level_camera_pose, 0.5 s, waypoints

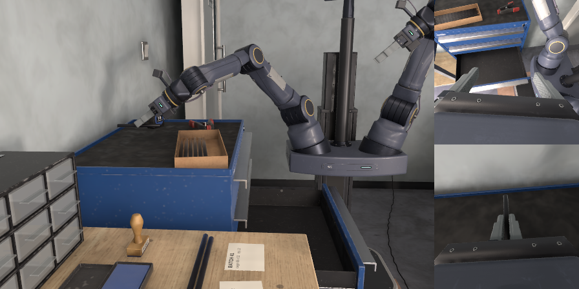R -252 228 1263, -80 59 8, 10 0 100, 10. L 512 43 1293, -71 68 21, 33 5 94, 110. Camera 1252, 0 24 97, 100 2 0
R437557566420559508510500600010 L628511573429568521533505594110

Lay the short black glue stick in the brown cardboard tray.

R451557552427559464455500589000 L628511573429567521533505594110
